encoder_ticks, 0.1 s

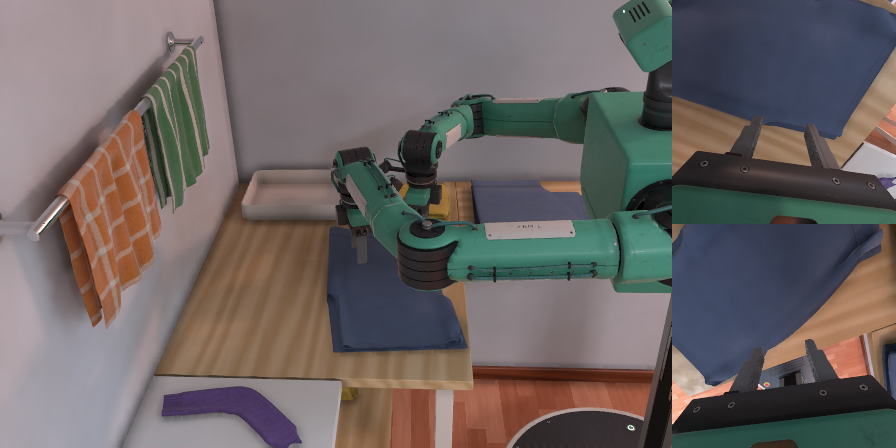R joints 69 45 -69 121 79 -102 85, 485 -183 922, 0 0 -100, -22 -98 0, 55. L joints 88 4 -90 74 88 -89 -95, 621 -81 930, 0 0 -100, -26 96 0, 56. Torso joints 600. Base. Camera 493 1264 1807, 11 -85 -51, -99 -10 -6
2829,2560,1261,3421,2951,885,3010,55,3049,2098,1024,2892,3050,1032,968,56,600,0,0,2048

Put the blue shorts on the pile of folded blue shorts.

2830,2532,1249,3440,2948,881,2955,55,3044,2036,1026,2766,3040,1040,839,56,600,0,0,2048
